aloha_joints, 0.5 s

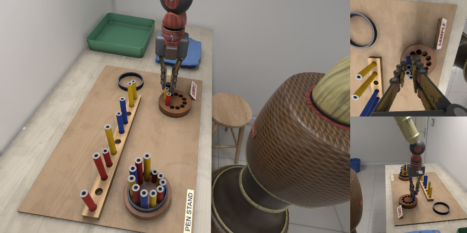R joints 3 20 25 106 0 30 -105, 535 -27 96, -1 0 -100, -98 -20 1, 14. Torso joints 244. Camera 435 506 553, 7 -65 -75, -97 -23 10
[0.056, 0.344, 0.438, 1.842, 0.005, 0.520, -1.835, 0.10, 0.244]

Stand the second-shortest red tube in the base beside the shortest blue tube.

[0.056, 0.342, 0.438, 1.843, 0.004, 0.522, -1.834, 0.22, 0.244]
